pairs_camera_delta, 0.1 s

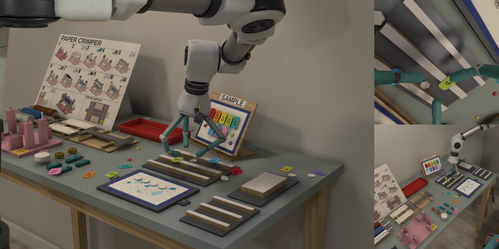R -2 93 1362, -12 87 48, -91 -29 29, 46, tips 0 -29 168, 26 15 168, -25 15 168. Base. Camera 510, 0 -96 -29

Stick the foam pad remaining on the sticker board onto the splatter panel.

position x=+11 y=-5 z=+31 rotation rx=-1.5 ry=+21.0 rz=+14.9 grip=+1 thumb thumb_x=+0 thumb_y=+1 thumb_z=+0 index index_x=+0 index_y=+0 index_z=+0 middle middle_x=+0 middle_y=+0 middle_z=+0
